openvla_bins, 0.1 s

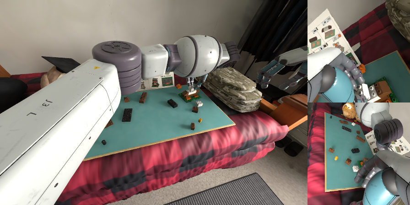R 512 -78 435, 0 74 67, -94 -23 26, 45, tips 21 25 153, 34 91 155, 9 91 155. L 255 -113 666, -9 74 67, 46 62 -63, 24, tips 21 -35 153, 33 -80 155, 9 -79 154. Camera 480, 0 -74 -68

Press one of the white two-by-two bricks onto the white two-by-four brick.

128 128 128 128 128 128 98 128 128 128 128 128 128 128 128 128 129 127 128 126 119 134 20 128 128 128 128 128 128 128 128 128
